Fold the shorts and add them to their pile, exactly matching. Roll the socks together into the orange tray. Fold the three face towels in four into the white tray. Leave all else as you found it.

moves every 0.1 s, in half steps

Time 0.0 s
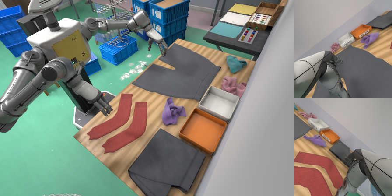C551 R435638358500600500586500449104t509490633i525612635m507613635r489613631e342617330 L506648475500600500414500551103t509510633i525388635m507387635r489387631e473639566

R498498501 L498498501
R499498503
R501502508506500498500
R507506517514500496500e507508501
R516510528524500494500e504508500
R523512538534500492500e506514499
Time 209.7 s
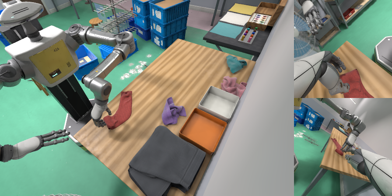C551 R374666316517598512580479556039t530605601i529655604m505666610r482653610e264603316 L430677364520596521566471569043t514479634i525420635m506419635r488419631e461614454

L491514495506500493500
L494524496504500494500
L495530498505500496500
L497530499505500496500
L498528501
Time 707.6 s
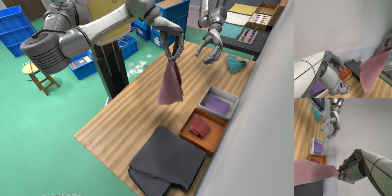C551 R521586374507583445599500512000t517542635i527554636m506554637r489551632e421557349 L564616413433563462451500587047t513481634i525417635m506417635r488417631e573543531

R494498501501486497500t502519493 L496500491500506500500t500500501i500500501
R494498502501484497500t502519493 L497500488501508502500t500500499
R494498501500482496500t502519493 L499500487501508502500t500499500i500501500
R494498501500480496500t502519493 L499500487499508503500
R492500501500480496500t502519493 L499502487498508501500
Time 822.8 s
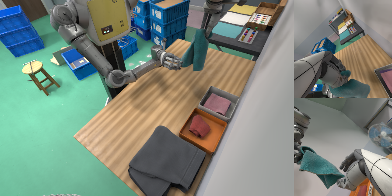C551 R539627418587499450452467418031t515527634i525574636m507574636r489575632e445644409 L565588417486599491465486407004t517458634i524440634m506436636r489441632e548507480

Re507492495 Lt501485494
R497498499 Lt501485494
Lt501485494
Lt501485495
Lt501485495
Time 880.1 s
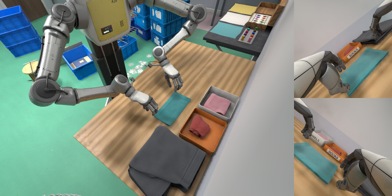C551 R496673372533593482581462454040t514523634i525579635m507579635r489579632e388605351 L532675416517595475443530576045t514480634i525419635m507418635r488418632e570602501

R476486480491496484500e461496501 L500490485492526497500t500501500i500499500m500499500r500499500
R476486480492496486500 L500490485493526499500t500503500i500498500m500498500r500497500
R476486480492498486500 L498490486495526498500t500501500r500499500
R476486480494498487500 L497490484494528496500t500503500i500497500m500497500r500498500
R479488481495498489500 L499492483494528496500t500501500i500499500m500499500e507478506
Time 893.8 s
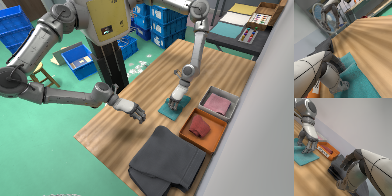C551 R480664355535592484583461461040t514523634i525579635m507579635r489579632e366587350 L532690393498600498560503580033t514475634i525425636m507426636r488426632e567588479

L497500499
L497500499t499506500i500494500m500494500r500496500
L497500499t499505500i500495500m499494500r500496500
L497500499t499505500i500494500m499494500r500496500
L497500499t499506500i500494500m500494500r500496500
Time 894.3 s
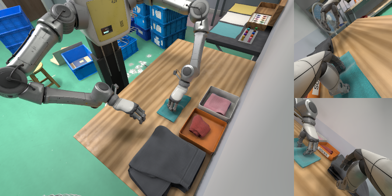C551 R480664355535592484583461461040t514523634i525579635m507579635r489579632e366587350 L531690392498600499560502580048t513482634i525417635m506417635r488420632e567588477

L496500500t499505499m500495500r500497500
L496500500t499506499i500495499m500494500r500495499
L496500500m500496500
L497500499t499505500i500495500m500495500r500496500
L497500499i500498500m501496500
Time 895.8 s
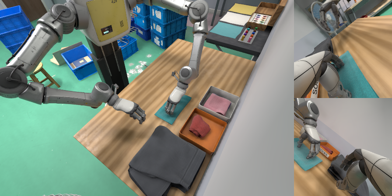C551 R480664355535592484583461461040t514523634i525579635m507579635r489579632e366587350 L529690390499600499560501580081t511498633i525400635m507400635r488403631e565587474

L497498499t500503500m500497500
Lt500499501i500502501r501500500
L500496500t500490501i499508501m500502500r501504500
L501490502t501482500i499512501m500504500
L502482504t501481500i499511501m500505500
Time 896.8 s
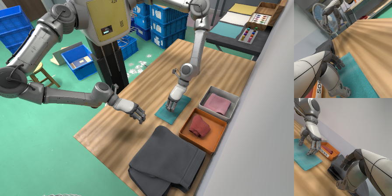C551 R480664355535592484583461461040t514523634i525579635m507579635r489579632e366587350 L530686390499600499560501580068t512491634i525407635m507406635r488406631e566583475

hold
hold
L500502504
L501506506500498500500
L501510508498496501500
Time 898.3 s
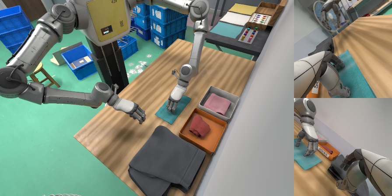C551 R480664354535592484583461461040t514523634i525579635m507579635r489579632e366587350 L530690393499600499557502582066t512490634i525408635m507407635r489409631e567587477

L503502507t501483498i499511499m500506499r500504500
L503502507498502501500t501484498i500511499m500507500r500504500
L503502507t500486498i500510499m500508500r500507500
L503500507t500491499i500508500m500508500r500509500
L503500507t499497500m500507500r500508500
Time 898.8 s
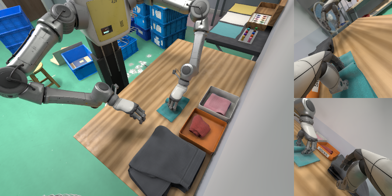C551 R480664355535592484583461461040t514523634i525579635m507579635r489579632e366587350 L531690394498600498557503582032t515470632i524424635m507419635r489420631e568587479

L505500507t499501500m500505500r500507500
L505500507500502500500t499502501i500502500r500505500
L505500507t499504501i500499500m500501500r500501500
L503502507t499505501i500498500r500497500
L503502507t499506501i501497501m500499501r500495500
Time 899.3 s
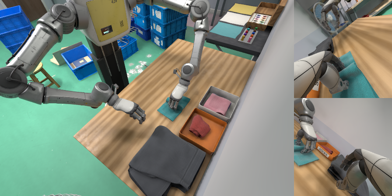C551 R480664355535592484583461461040t514523634i525579635m507579635r489579632e366587350 L532690395498600498558503581033t515472633i524424635m507422635r489423631e568588480

L503500507500502500500t499503501i500500501m500500501r500499500
L503500507t500500501r500503500
L506502508t500492499i500505499m500503499r500505500
L506502508498502501500t501485497i500508498m500505499r500505500
L506502508t501484496i499509498m500506499
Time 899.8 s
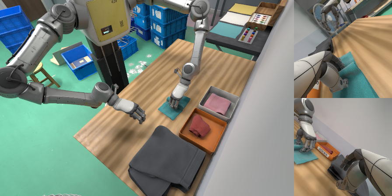C551 R480664355535592484583461461040t514523634i525579635m507579635r489579632e366587350 L533690396498600497559504580021t516464632i525429634m507425635r489427631e569588482

Lt500488497i499507498m500505499r500503500
L502500506500502500500t500493498i499506499m500504499r500503500
L502500506t499495498i500505499m500504499r500503500
L503500507t499494499
L503500507498500501500t499495499i500505499m500503500r500502500
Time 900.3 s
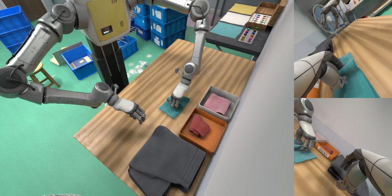C551 R480664355535592484583461461040t514523634i525579635m507579635r489579632e366587350 L534691397498600497560504580010t517458631i524433634m507429634r489431631e569589483

L505500507t499494498
L505500507t500494498i499506499m500503500r500502500
L505500507t500494498m500503500r500502500
L502500506499500503500t500493498m500503499
Lt500493498i500507498m500504499r500502500
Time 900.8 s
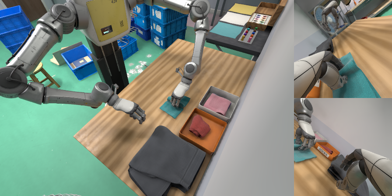C551 R480664355535592484583461461040t514523634i525579635m507579635r489579632e366587350 L535691398496600496560506580009t517457631i524433634m507431634r489434631e570590485

L502500504500500500500t500492497
Lt500492497
Lt500492497r500501500
Lt500492497
Lt500492497
Lt500492497
Lt500492497
Lt500492497
Lt500492497
Lt500492497
Lt500492497
Lt500492497
Lt500492497
Lt500492497
Lt500492497
L499496503t500492497
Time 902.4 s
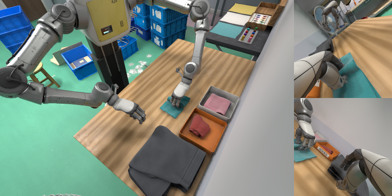C551 R480664355535592484583461461040t514523634i525579635m507579635r489579632e366587350 L535690398497600496560505580008t518457631i525434634m507431634r489435632e570590486

L499492503t500492497
L499488503t500492497
L501486502t500492497
L500484500t500492497
L498482501t500492497
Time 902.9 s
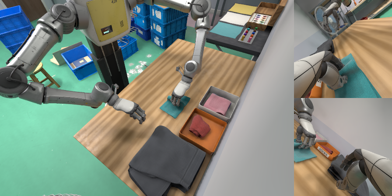C551 R480664355535592484583461461040t514523634i525579635m507579635r489579632e366587350 L535688398497600496560505580008t517457632i525434634m507432634r489435632e570587486

L498478501t500492497
L499476503t500492497
L499474503t500492497
L500470500t500492497
L499462498502500499500t500492497
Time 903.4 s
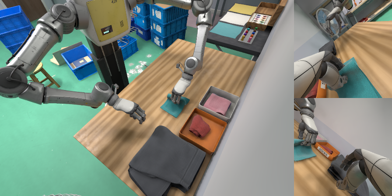C551 R480664355535592484583461461040t514523634i525579635m507579635r489579632e366587350 L535681398497600496560505580008t517457632i525434634m507432634r489435632e571582486

L498456496t500492497i499507498
L497450493502498499500t500492497
L499450492504498498500t500492497
L499448492504498498500t500491497r500501500
L499448494504498498500t500491497m499503499
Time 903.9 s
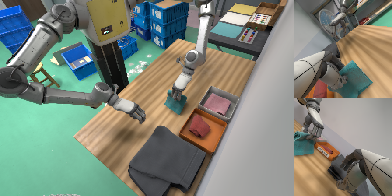C551 R480664355535592484583461461040t514523634i525579635m507579635r489579632e366587350 L535669395498600498559502581008t517458632i524434634m507432634r489436632e571569483

L499452494503498497500t500491497
L498458494t500491497
L498466494502498499500t500491497
L501472497502498499500t500491497
L500484500t500491497m500503499
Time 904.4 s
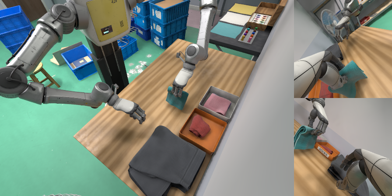C551 R480664355535592484583461461040t514523634i525579635m507579635r489579632e366587350 L535660394500600500558500582008t517458632i524434634m506432634r489436632e570559480

Lt500491497
Lt500491497
Lt500491497
Lt500491497m500504499
Lt500491497
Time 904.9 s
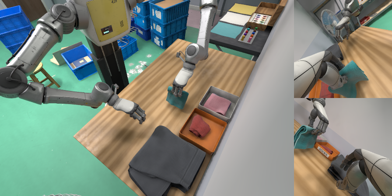C551 R480664355535592484583461461040t514523634i525579635m507579635r489579632e366587350 L535660394500600500558500582008t517458632i524434634m506432634r489436632e570558480

Lt500491497i499507498
L500498504t500490497r500501500
Lt500490497
Lt500490497i499508498
L501498502t500490496m500504499
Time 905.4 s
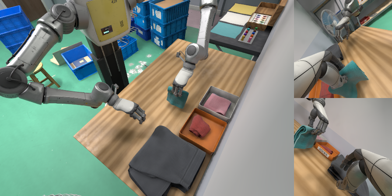C551 R480664355535592484583461461040t514523634i525579635m507579635r489579632e366587350 L535660394500600500558500582007t517457632i524434635m506432635r489437632e570558480

Lt500490496r500501500
Lt500489496m500505499
Lt500489496i499508497
Lt500489496
R499496503e502502499 L499496503t501489496r500501500e501508502
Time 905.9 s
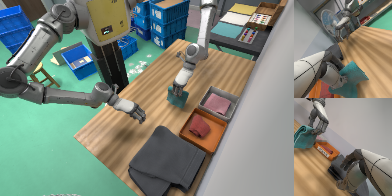C551 R480664355535592484583461461040t514523634i525579635m507579635r489579632e366587350 L535660394500600500558500582007t517458632i524435635m506433635r489437632e570558480

Re501504497 Lt501489496e501510502
Re501506497 Lt501489496e499508503
Re501508497 Lt501489496e498508501
Re500508496 Lt501489496e496508502
Re498510496 Lt501489496e497510503
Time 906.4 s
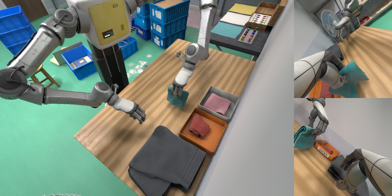C551 R480664355535592484583461461040t514523634i525579635m507579635r489579632e365589350 L535660394500600500558500582007t517458632i524435635m506433635r489438632e569560481

Re498512496 Lt501489496e497512503
Re499510498 Lt501489496e496512506
Re497512499 Lt501489496e496514506
R501496502e497512499 Lt501489496e496514506
Re497512499 Lt501489496e495514504
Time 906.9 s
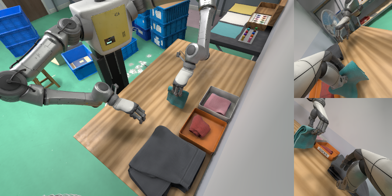C551 R480664355535592484583461461040t514523634i525579635m507579635r489579632e364591349 L535660394500600500558500582007t517458632i524435635m506433635r489438632e569562483

Re497512499 Lt501489496e495516504
Re498512501 Lt501489496e494516507
Re496514502 Lt501489496e494516507
R499498503e496514502 Lt501489496e493516505
Re498512501 Lt501489496e495516504
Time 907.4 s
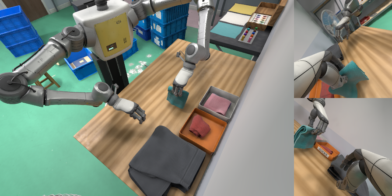C551 R480664355535592484583461461040t514523634i525579635m507579635r489579632e362594350 L535659394500600500558500582007t517458632i524435635m506433635r489438632e567565485

R499500503e500510500 L500500504t501489496e497514503
Re500508500 Lt501489496e498512501
Re502506499 Lt501489496e497510499
Lt501489496
Lt501489496
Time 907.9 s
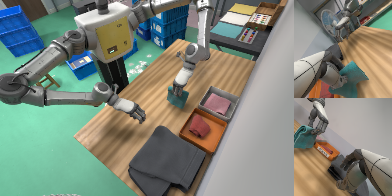C551 R480664355535592484583461461040t514523634i525579635m507579635r489579632e361596350 L535660394500600500558500582007t517458632i524435635m506433635r489438632e566567487

Lt501489496
Lt501489496
Lt501489496
Lt501489496
Lt501489496
L503496497t501489496
L513488486t501489496
L523478473t501489496
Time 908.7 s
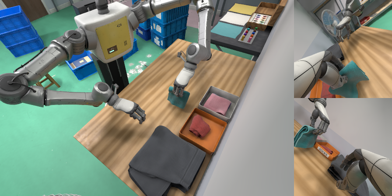C551 R480664355535592483583461461040t514523634i525579635m507579635r489579632e361596350 L536659393500600500558500582007t517458632i524435635m506433635r489438632e566567486

L533470462t501489496
L539466455t501489496
L542466451t501489496
L544470450t501489496
L545476452t501489496
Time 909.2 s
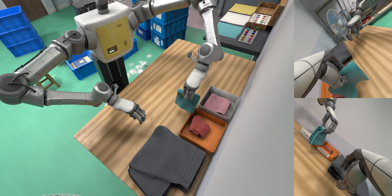C551 R480664355535592483583461461040t514523634i525579635m507579635r489579632e361596350 L548651379500600500558500581007t517458632i524435635m506433635r489438632e564568479

L546484456t501489496
L545492459t501489496
L543496459t501489496
L546498460t501489496
L548500460t501489496
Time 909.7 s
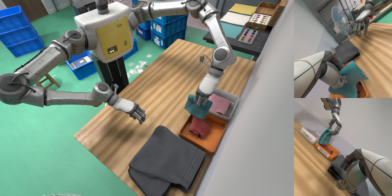C551 R480664355535592483583461461040t514523634i525579635m507579635r489579632e361596350 L560649368499600500558500581007t517458632i524435635m506433635r489438632e561575469

L549498462t501489496
L547500462t501489496
L542498467t501489496
L536500473t501489496
L529498481t501489496
